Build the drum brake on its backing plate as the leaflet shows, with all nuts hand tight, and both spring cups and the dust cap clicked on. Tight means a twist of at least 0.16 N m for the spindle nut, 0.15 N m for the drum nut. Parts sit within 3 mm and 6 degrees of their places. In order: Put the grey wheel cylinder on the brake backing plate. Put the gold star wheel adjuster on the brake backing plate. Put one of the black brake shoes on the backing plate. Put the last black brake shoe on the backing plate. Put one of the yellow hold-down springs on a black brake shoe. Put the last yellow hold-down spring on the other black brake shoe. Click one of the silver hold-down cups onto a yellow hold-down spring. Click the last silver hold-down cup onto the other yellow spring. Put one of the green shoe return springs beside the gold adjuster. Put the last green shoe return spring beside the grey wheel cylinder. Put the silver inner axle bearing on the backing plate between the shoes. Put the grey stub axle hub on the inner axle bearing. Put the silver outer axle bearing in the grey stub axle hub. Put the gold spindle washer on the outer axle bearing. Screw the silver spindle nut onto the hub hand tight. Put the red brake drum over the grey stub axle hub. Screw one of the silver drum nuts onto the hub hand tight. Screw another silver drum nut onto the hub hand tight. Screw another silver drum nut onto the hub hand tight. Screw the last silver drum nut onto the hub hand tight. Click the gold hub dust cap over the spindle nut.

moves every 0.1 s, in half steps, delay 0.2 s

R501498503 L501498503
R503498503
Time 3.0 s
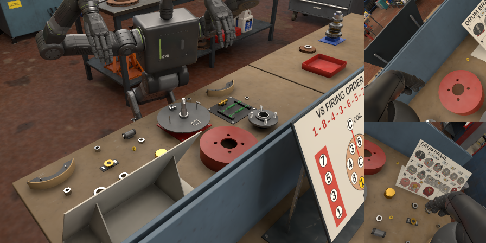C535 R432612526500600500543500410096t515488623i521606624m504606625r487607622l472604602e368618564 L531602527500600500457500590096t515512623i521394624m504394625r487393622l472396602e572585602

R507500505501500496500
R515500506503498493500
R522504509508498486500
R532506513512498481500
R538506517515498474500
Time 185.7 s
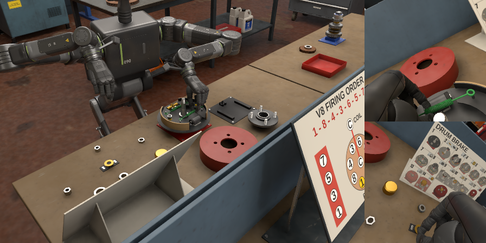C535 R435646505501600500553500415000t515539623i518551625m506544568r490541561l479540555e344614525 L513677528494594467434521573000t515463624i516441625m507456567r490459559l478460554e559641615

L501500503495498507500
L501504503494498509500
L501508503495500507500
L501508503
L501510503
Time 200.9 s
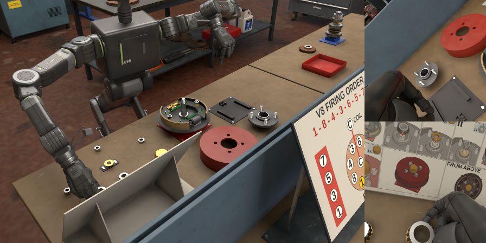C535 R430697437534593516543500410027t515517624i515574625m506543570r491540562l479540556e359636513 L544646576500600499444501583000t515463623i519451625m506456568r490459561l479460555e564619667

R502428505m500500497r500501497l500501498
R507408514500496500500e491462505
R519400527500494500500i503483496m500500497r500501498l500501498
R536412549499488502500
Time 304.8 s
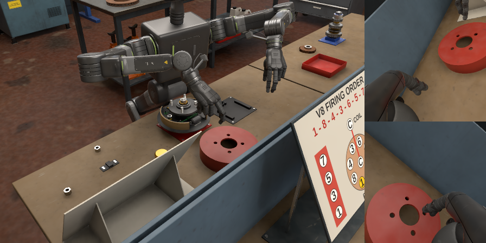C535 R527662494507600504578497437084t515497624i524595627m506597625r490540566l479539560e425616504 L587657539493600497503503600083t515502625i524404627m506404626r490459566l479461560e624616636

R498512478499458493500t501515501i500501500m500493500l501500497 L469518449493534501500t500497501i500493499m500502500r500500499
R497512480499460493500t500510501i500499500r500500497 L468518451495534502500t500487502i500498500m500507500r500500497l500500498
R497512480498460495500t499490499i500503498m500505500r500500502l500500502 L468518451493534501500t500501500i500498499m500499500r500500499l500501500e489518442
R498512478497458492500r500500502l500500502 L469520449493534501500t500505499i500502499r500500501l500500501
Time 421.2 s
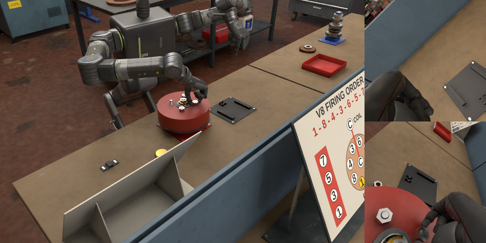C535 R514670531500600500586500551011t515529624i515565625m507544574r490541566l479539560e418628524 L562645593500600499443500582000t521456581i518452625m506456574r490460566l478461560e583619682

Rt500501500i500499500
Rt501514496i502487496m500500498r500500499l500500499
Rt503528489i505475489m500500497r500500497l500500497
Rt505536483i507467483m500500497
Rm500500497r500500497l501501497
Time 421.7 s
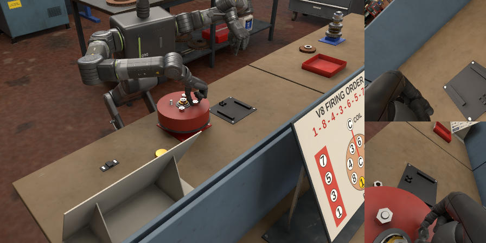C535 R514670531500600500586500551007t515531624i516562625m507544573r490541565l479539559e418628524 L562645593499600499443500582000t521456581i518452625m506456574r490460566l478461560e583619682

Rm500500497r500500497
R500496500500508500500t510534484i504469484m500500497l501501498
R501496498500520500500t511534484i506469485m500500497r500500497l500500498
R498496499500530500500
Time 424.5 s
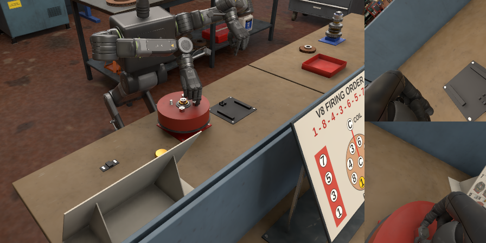C535 R514670532501600500528499404006t516533624i516562625m507545563r490543556l478542550e432609530 L562645593500600499443500582000t521456581i518452625m506456574r490460566l478461560e583619682

R499496504500540500500
R499496504500542500500
R499496504500542500500
R499496504502540501500
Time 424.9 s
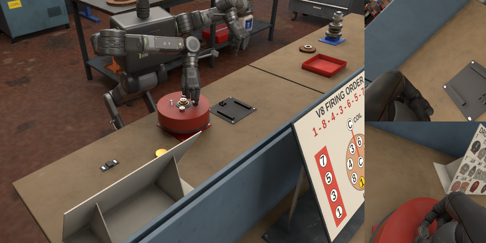C535 R514670532500600500500500400005t517533624i516563625m507545563r490543556l478542550e439606534 L562645593499600499443500582000t521456581i518452625m506456574r490460566l478461560e583619682

R499496504502540501500
R499496504502540501500
R499496504500542500500
R498496506502538501500e530502516
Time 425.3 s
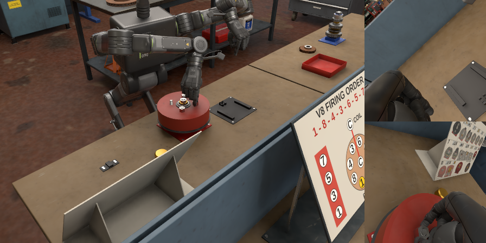C535 R514670532500600500473500404005t516534624i517563625m507545563r490543556l478542550e445607536 L562645593500600499443500582000t521456581i518452625m506456574r490460566l478461560e583619682

R496496505502530501500
R496494505502520501500e516492513
R496496505502514501500
R496496505502514501500e513492512
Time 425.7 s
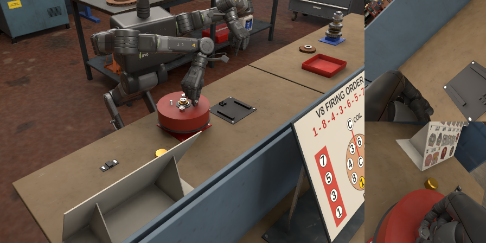C535 R515670532500600500453500412005t514534623i517563625m507545563r490543556l478542550e451608539 L563645593499600499443500582000t521456581i518452625m506456574r490460566l478461560e583619682

R496496505502514501500
R496494505502514501500t511532485i505467484e513492512
R496496505502514501500
R497498501500496500500
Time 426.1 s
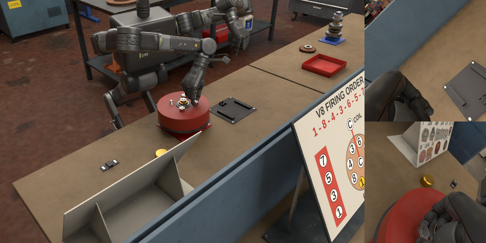C535 R515670532500600499444500417005t513534623i517563625m507545563r490543556l478542550e453606540 L562645593499600499443500582000t521456581i518452625m506456574r490460566l478461560e583619682

hold
hold
hold
hold
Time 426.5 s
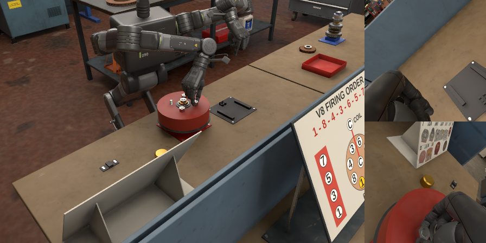C535 R515670532500600499445499417005t513533624i516563625m507545563r490543556l478542550e453605541 L562645593500600499443500582000t521456581i518452625m506456574r490460566l478461560e583619682

Rt507519493i503481493
Rt501502500i500498500
Rt500499500i500501500
Rt500499500i500501500
Rt501498499i500501499
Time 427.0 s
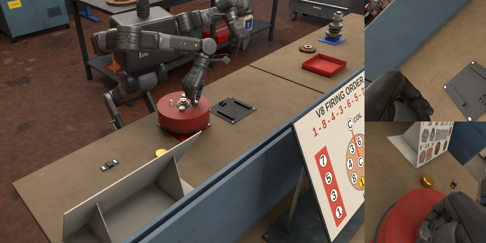C535 R515670532500600499445499417008t513532624i516564625m507545563r490543556l478542550e453606541 L562645593499600499443500582000t521456581i518452625m506456574r490460566l478461560e583619682

Ri500501500
Rt500497500i500502500
Ri500502500
R497494501
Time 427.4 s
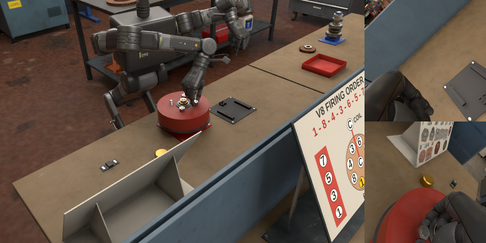C535 R515670532500600500445500417011t513530623i515567625m507545563r490543556l478542550e453606541 L562645593499600499443500582000t521456581i518452625m506456574r490460566l478461560e583619682

R497484501t501497500i499500500m500499505r500500503l500499501
R496474500i500499500m500498507r500499504l501498505
R496470500i500499500m500498507r501496505l501497505
R496474500t501500501m500498504r500498505l501499505
R498484499m499500502r500501504l500500503e500488506
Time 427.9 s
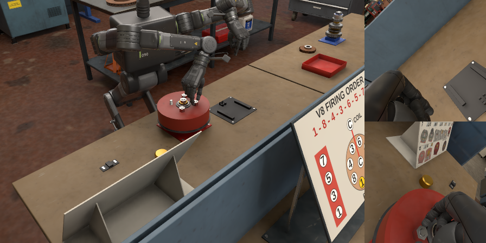C535 R515668532500600500445500417014t514526624i515568625m507544567r490543558l478541552e453605541 L562645593499600499443500582000t521456581i518452625m506456574r490460566l478461560e583619682

R498492499m499500502r500501503l500500503
Rr500500502
Rm500501502
Rr500499501l501500501
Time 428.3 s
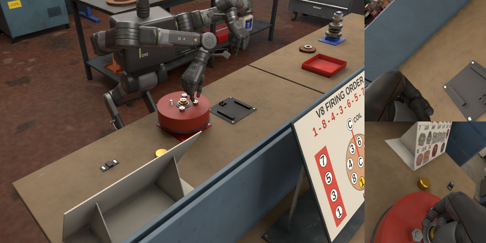C535 R515665532500600499445500417014t515526625i515567625m506542571r490541564l478539558e452602542 L562645593499600499443500582000t521456581i518452625m506456574r490460566l478461560e583619681

R497498501500488500500
R497500501500474500500m500501501r500500501
R496500500500466500500
R496500500501464498500
R498500499501462498500m500500501
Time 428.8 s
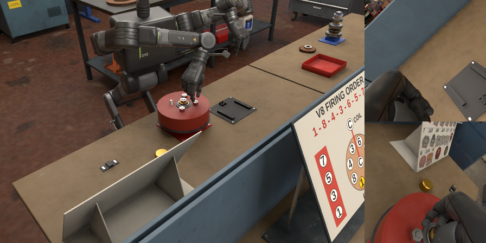C535 R515665532500600500451500413014t515526625i515567625m506543573r490540566l479539559e451602541 L563645593499600499443500582000t521456581i518452625m506456574r490460566l478461560e583619681

R498500499500460500500
R497500501500460500500e472494489
R496500500500462500500
R496500500500462500500
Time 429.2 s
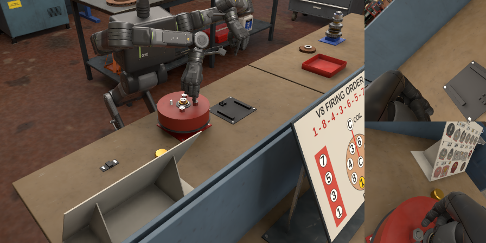C535 R515665532500600500476500403014t515526625i515567625m506543574r490540566l479539559e445601538 L562645593499600499443500582000t521456581i518452625m506456574r490460566l478461560e583619681

R497500501500462500500
R497500501501462498500
R497500501501462498500e468502487
R496500499500462500500
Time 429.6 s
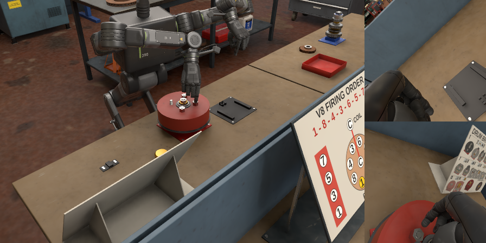C535 R515666532500600500503500400014t515526625i515567625m506543574r490540566l479539559e439601536 L562645593499600499443500582000t521456581i518452625m506456574r490460566l478461560e583619682

R496500499500462500500
R497500501501462498500
R497500501501460498500e464506488
R498500499500462500500
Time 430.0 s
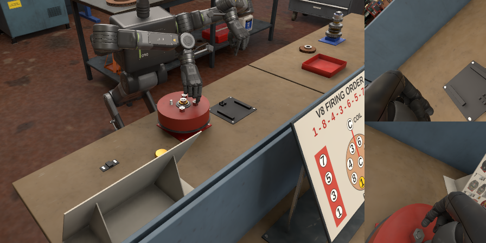C535 R514666532500600500528500404014t515526625i515567625m506543574r490540566l479539559e432602533 L562645593499600499443500582000t521456581i518452625m506456574r490460566l478461560e583619682

R496502499500462500500
R497512501501470498500
R497520501501482498500
R497518501500492500500
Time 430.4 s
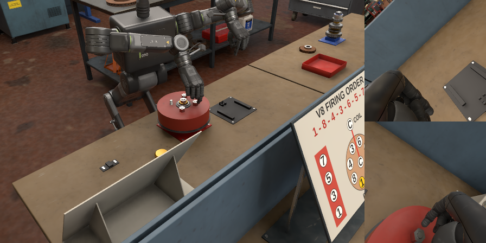C535 R515667532500600500553500415014t515526625i515567625m506543574r490540566l479539559e426603531 L562645593499600499443500582000t521456581i518452625m506456574r490460566l478461560e583619682

hold
hold
hold
Rt501503500i500499500
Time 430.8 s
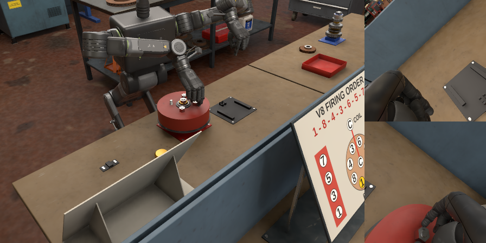C535 R515670532500600500560500420014t515526625i515567625m506543574r490540566l479539559e424606529 L562645593499600499443500582000t521456581i518452625m506456574r490460566l478461560e583619682

Rt501506500i500496500
Rt500506500
Rt500505500i500496500
Rt500500499i500495500
Rt500507498i500494499
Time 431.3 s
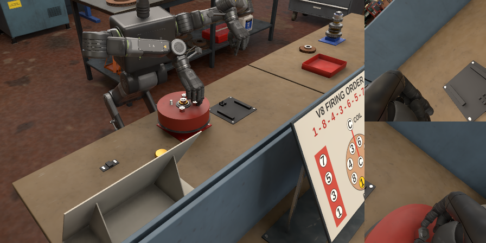C535 R514670532500600500560500420009t515530625i515565625m506543574r490540566l479539559e424606529 L562645593499600499443500582000t521456581i518452625m506456574r490460566l478461560e583619682

Rt502521493i503482493m500500497r500500498l500500498
Rt504533486i506471486r500500497
Rt504537483i506468484m500500497r500500497l501500497
Rm500500497r500500497
Ri506468484m500500497r500500497l501500498
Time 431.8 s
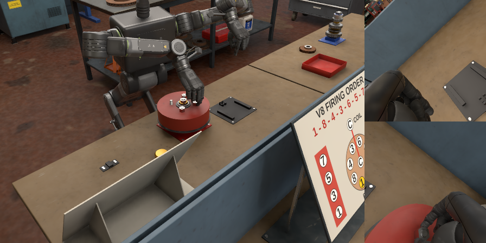C535 R514670532500600500560500420006t515532624i515562625m506543572r490540564l479539558e424606529 L562645593499600499443500582000t521456581i518452625m506456574r490460566l478461560e583619682

R497496501500492500500m500500497r500500497l500500498
R498496499500482500500m500500497r500500497l500500498
R498496499501472498500
R497496501501464498500m500500497r500501497l500501498e474508494
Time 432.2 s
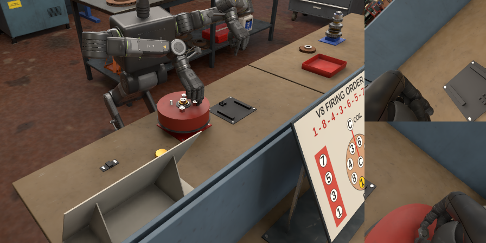C535 R514670532500600500563500422005t516533624i516562625m506544568r490540560l479539555e424606529 L562645593499600499443500582000t521456581i518452625m506456574r490460566l478461560e583619682

R499498502501460498500
R499498502498458499500m500500497l500501498
R499498502500456500500
R499496502501456498500t498535483m500501498r499501499l500501499
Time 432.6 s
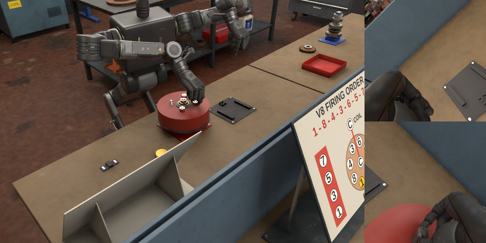C535 R514670532500600500579500439005t520533624i515562625m507544565r490541557l479540553e419608528 L562645593500600499443500582000t521456581i518452625m506456574r490460566l478461560e583619682

R501498503501456498500e483516495
R500498504501458498500
R500496504500458500500t496535483i506467483r500502499
R499498502500460500500
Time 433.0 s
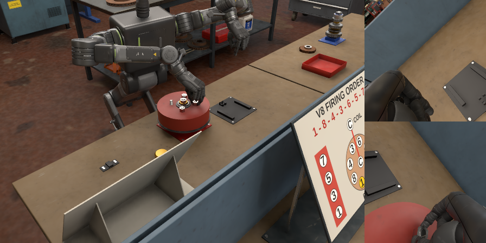C535 R514670531500600500594500465005t520533624i515562625m507545563r490542556l478541551e414611527 L562645593500600499443500582000t521456581i518452625m506456574r490460566l478461560e583619682

R500498500500468500500
R498498499501476498500
R498498499501486498500t505535483
hold
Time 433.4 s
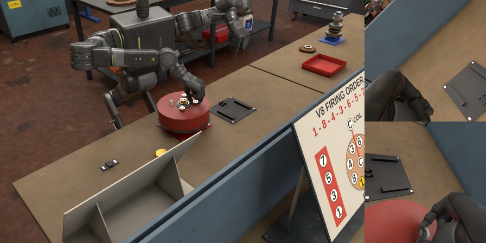C535 R514670532500600500599500489005t512533624i517562625m507545563r490543556l478541551e412615526 L562645593500600499443500582000t521456581i518452625m506456574r490460566l478461560e583619682

hold
hold
R500498500500514500500t506535483e503486503
R500498500500526500500
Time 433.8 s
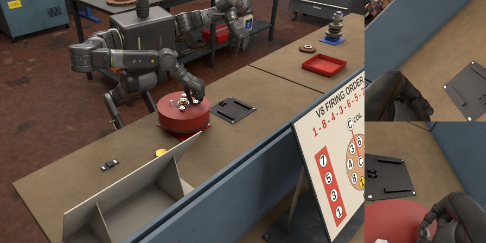C535 R514670532501600500600499493005t513533624i517562625m507545563r490543556l478541551e412616525 L562645593500600499443500582000t521456581i518452625m506456574r490460566l478461560e583619682

R500498500499534502500
R500498500500536500500t509535483
R498496499500536500500
R497496501500536500500e512478507
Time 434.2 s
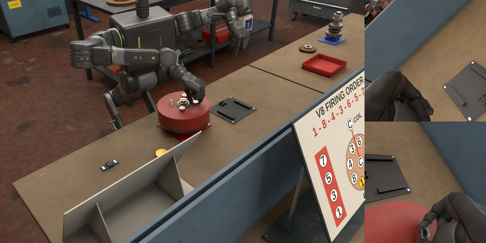C535 R514670532501600500597500477005t511533624i517561625m507545563r490543556l478541551e413613526 L562645593500600499443500582000t521456581i518452625m506456574r490460566l478461560e583619682

R497498501499534502500
R499498502500534500500
R499496504500534500500t510535483
R497496503500534500500
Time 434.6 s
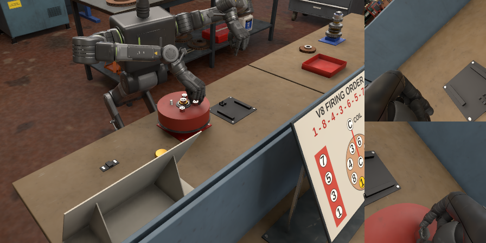C535 R515670532500600500589500455005t512533624i517561625m507545563r490543556l478541551e415610527 L563645593499600499443500582000t521456581i518452625m506456574r490460566l478461560e583619682

R497496503500534500500
R499496504500534500500e529484509
R499496504500536500500t511535483i505468483
R497496503499538502500
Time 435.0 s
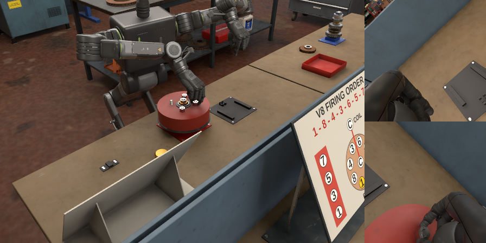C535 R515670532501600501576500435005t512533624i517562625m507545563r490543556l478541551e419607528 L563645593499600499443500582000t521456581i518452625m506456574r490460566l478461560e583619682

R497496503499540502500
R497496503500542500500
R496496505500542500500e539482516
R496496505500540500500
